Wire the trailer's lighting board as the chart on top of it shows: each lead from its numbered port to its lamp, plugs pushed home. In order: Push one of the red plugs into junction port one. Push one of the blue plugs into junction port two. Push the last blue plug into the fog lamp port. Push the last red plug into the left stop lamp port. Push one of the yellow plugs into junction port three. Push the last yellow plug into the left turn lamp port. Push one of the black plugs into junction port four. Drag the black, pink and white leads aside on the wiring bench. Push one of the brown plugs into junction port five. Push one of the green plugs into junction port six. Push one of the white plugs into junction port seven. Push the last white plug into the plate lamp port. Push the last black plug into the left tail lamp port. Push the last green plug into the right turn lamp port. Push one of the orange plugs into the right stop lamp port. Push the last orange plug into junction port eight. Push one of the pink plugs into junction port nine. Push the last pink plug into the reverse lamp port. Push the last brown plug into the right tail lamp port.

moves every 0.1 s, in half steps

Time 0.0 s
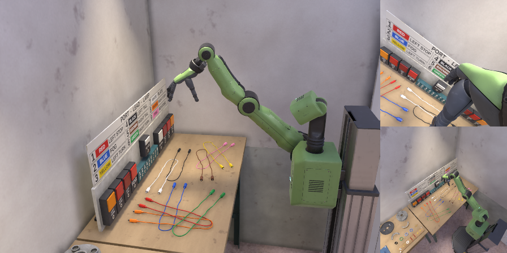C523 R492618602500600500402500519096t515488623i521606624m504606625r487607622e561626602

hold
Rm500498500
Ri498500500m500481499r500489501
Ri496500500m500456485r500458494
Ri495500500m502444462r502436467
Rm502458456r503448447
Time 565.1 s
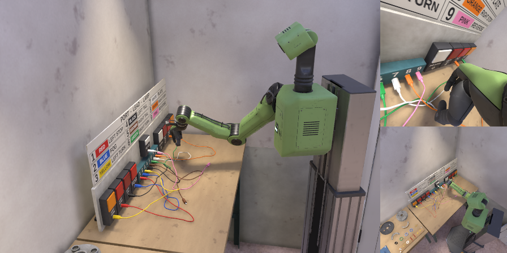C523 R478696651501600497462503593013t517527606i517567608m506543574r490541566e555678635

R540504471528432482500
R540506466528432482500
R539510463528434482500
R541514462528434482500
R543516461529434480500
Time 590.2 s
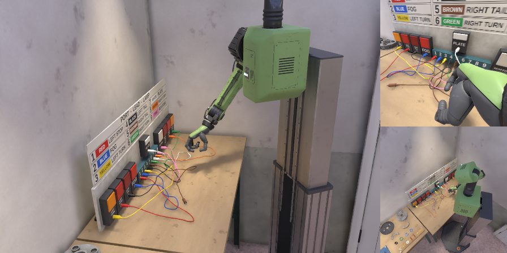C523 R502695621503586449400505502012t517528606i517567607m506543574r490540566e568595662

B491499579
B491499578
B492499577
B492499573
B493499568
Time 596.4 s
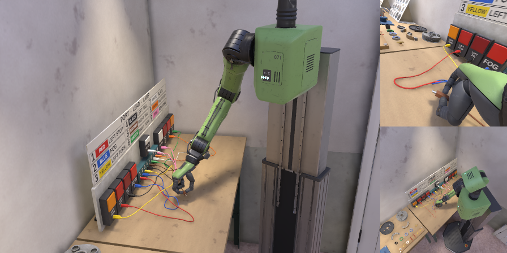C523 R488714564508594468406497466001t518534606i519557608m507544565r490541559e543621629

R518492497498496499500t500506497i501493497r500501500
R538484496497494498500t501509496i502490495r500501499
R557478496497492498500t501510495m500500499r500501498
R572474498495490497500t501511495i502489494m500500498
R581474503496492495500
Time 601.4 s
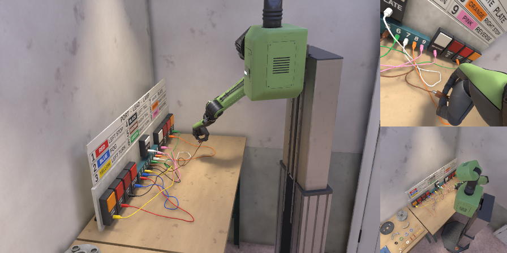C523 R508693657508600504430503571001t518534607i518556609m507545563r490543556e584606659

R445488576516556508500
R451488571514556509500
R454488566511556509500
R456490560510556511500
R457492553507556511500
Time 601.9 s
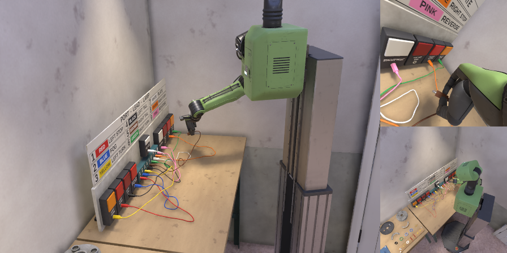C523 R495691675504599511476490597001t518535607i518556609m507545563r490543556e571617654

R457494546504556512500
R453498541501556513500
R442506537498554515500
R432516533493546519500
R434522534494524525500
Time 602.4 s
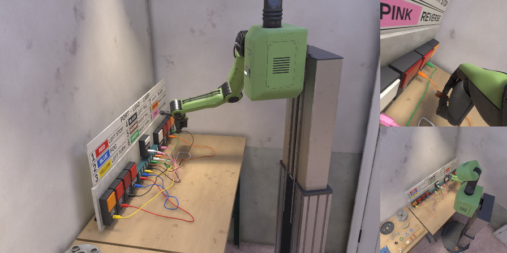C523 R479693685494599508525494597001t518535607i518556609m507545563r490543556e548625645

R444524536496504526500
R460520529498494522500
R476512520499490516500
R489506510
Rt503520486i505481486m500501499
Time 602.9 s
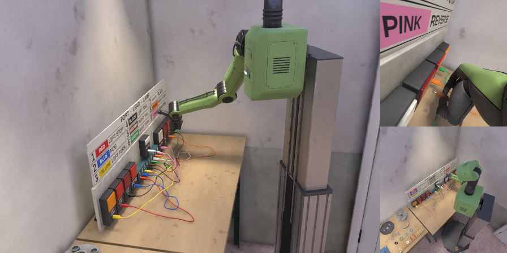C523 R470697691480598506522499598001t518535607i518556609m507545563r490543556e541625643

R500500500501498503500t502516490i503485490r500500499
Rt502512493i503489493m500501498
R500498500500500500500t501511494i502490494m500500499
Ri500489493
Ri496489492m500500501
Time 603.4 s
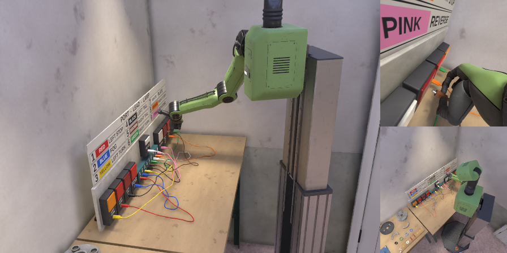C523 R470697691479598506522499598001t518535607i524556609m507545561r490543555e542625643

R501500498
hold
Rt503511494i498489493r500500501
R500506500e500506500
R500520500e500520500
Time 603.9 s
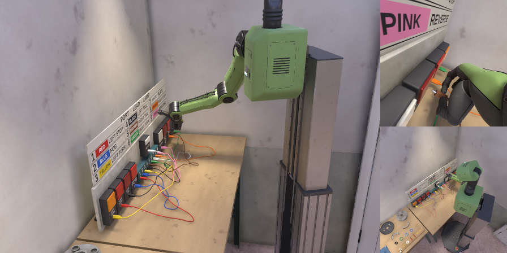C523 R470698691479598506522499598001t519535607i522556609m507546562r490543556e542625643

R498538499e498534499
R498548499e497544498
R498550499e497546498
R500546500e500544500
R501534498e503542502
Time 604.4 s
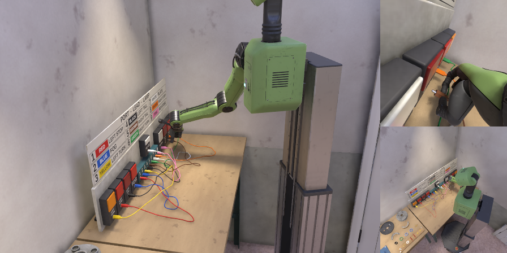C523 R470711691479598505522499598001t519535607i522556609m507546562r490543556e542637643

R501516498e505524503
R500504500
hold
hold
hold
R496510500497512505500
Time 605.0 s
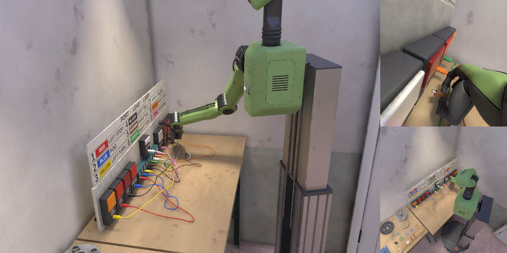C523 R470712691479598506522499598001t519534607i522556609m507546562r490543556e542639643

R490518501494524510500t504511494
R486512503495518508500
R486502503
R489500503
R492500502500500500500
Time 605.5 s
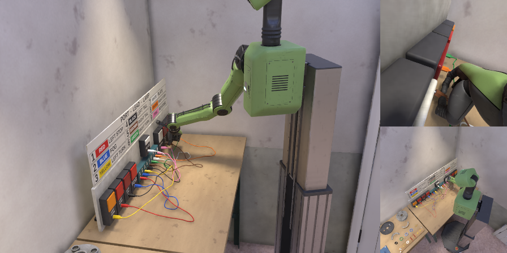C523 R467715691474597505533504594001t520534607i522556609m507546562r490543556e536639641

R493498500500500500500
R493498500500500500500
R494496501
R494492501t502514492i499487491
R493490503t503516491i500485489
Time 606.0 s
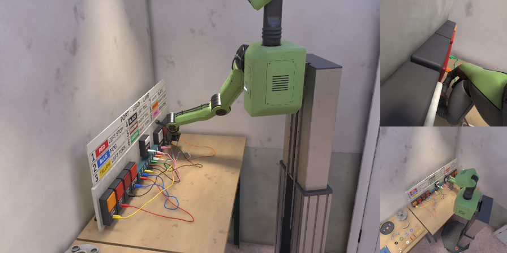C523 R466714691475597504533504594001t520534607i522556609m507546562r490543556e534639640

R493490503t503518489i501483488
Rt504520487i503482487
Rt504522485i504481486
Rt505523485i505481486
hold
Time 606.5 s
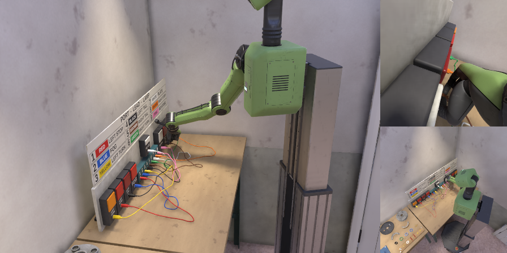C523 R465713691475597504532504595002t519534607i519556609m507546562r490543556e534639640

hold
R495496504
R493494503
R492494505
R490496505
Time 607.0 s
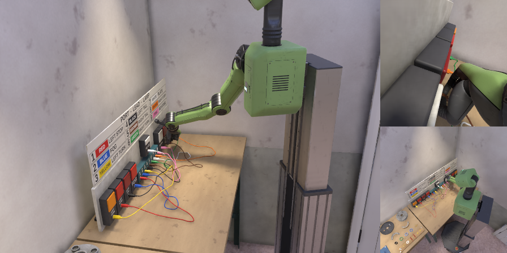C523 R465713691475597504532504595001t520534607i518556609m507546562r490543556e534639640

R487496506
R484496507
hold
hold
hold
hold
